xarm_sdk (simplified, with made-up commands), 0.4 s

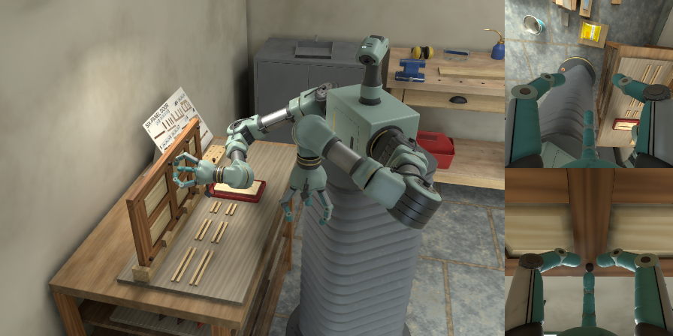R 619 -247 1110, 82 -57 0, 50 71 50, 27, tips 0 -22 133, 18 11 133, -19 11 133. L 372 292 1235, 0 0 -100, 100 0 0, 80, tips 0 48 146, 41 -24 147, -41 -24 147. Base. Camera 823 1202 2012, -27 -80 -53, -94 33 -3
right.set_servo_cartesian([619.1, -247.3, 1110.3, 90.5, 60.2, 55.6])
right.set_gripper_position(164)
right.move_thumb(0.0, -21.8, 132.8)
right.move_index(18.5, 10.9, 132.7)
right.move_middle(-18.9, 10.9, 132.8)
left.set_servo_cartesian([372.0, 291.6, 1235.2, 179.9, 0.0, 89.9])
left.set_gripper_position(477)
left.move_thumb(0.0, 47.6, 146.5)
left.move_index(41.4, -24.0, 146.7)
left.move_middle(-41.5, -24.2, 146.9)
base.move(0.0, 0.0, 0.0)

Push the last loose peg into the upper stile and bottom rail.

right.set_servo_cartesian([558.7, -300.5, 1095.5, 110.9, 58.5, 73.3])
right.set_gripper_position(163)
right.move_thumb(0.0, -21.8, 132.9)
right.move_index(18.7, 11.1, 132.9)
right.move_middle(-19.0, 10.9, 132.9)
left.set_servo_cartesian([371.6, 291.8, 1235.3, 179.9, 0.0, 89.9])
left.move_thumb(0.0, 46.8, 146.6)
left.move_index(41.7, -24.0, 147.1)
left.move_middle(-41.4, -24.1, 147.0)
